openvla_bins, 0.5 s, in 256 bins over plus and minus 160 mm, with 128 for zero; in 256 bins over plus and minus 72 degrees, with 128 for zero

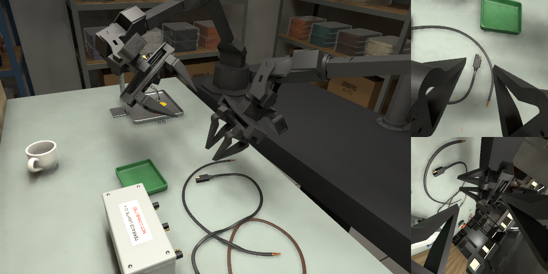R -47 -76 642, 80 59 -1, 58 -79 20, 66. L 19 29 651, -56 78 28, -33 -52 78, 42. Camera 1256, 3 -86 -52

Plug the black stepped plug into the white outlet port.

127 129 127 130 131 125 255 128 130 129 129 127 124 162
